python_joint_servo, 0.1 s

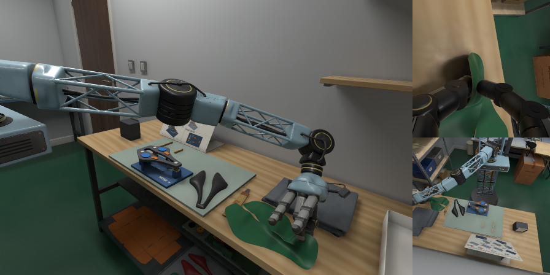R joints 32 96 -71 34 38 87 139, 505 -720 57, -65 -12 -75, -74 34 58, 0, tips 0 -18 177, 30 124 158, 0 4 173, -30 125 157. Torso joints 584. Base. Camera -36 -726 514, 79 50 -36, 55 -84 4
arm.servo_j([0.561, 1.674, -1.240, 0.588, 0.656, 1.524, 2.426])
arm.gripper.move(0.000)
arm.move_thumb(0.000, -0.018, 0.177)
arm.move_index(0.030, 0.124, 0.158)
arm.move_middle(0.000, 0.004, 0.173)
arm.move_ring(-0.030, 0.125, 0.157)
torso.move(0.584)
base.move(0.000, 0.000, 0.000)

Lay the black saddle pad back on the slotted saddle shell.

arm.servo_j([0.616, 1.686, -1.219, 0.483, 0.670, 1.558, 2.437])
arm.move_thumb(0.000, -0.013, 0.176)
arm.move_index(0.030, 0.125, 0.156)
arm.move_middle(0.000, -0.007, 0.167)
arm.move_ring(-0.030, 0.127, 0.154)
